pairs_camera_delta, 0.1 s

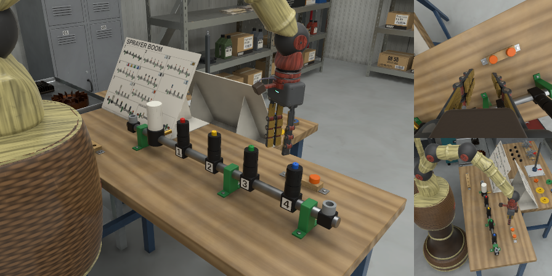R 197 14 1019, -2 90 44, 42 40 -81, 45. Base. Camera 558, 0 -90 -43

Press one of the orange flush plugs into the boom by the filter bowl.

position x=+35 y=+22 z=-4 rotation rx=+0.0 ry=-12.0 rz=-6.2 | base forward=+0 left=+0 turn_left=+0.0
